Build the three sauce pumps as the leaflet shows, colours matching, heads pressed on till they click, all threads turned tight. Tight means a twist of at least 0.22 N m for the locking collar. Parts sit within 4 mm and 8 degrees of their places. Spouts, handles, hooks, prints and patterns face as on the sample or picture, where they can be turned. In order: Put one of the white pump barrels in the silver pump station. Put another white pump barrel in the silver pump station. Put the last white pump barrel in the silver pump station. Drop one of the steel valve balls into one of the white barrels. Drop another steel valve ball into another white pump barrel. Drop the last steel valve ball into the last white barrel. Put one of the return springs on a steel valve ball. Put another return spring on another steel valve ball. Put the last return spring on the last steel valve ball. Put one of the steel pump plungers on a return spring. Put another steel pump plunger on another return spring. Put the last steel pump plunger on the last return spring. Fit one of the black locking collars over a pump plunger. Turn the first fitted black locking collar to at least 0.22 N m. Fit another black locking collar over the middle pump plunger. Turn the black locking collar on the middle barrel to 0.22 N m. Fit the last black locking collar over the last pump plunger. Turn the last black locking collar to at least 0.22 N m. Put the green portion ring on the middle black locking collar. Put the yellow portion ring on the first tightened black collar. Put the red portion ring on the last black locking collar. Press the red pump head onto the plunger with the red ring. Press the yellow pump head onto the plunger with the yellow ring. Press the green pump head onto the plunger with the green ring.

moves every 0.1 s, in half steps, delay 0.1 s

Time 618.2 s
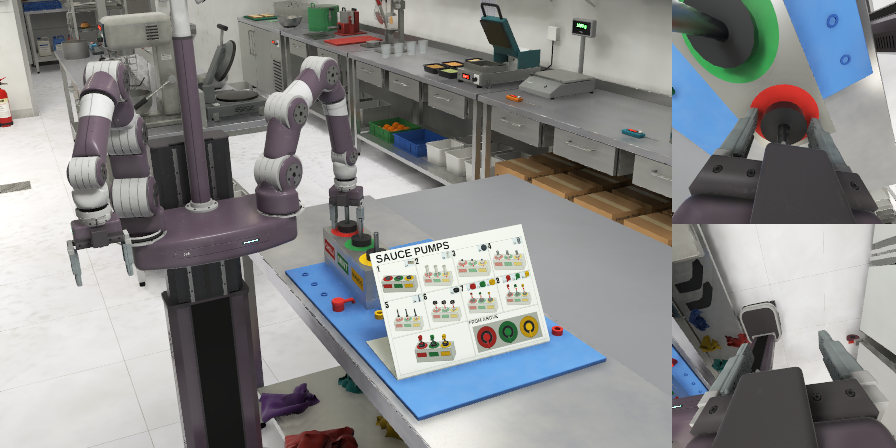C522 R374674613500600501408501462094e373581672 L505722786500600500406500534072e490600768

L500500500500484500500
Re500502500 L500500500500444500500e505498507
L498498498500410500500
L498498498500398500500
L500498500500396500500
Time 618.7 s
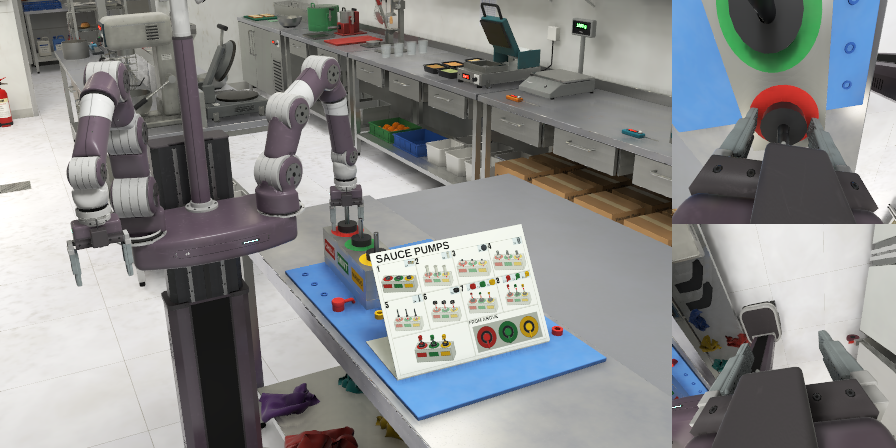C522 R374674613500600501408501462094e373581672 L505722786500600500401500487072e491599768

L500498500500396498500
L500500500500396498500
L498500498500396500500
L498498498498396500500
L500498500498396500500
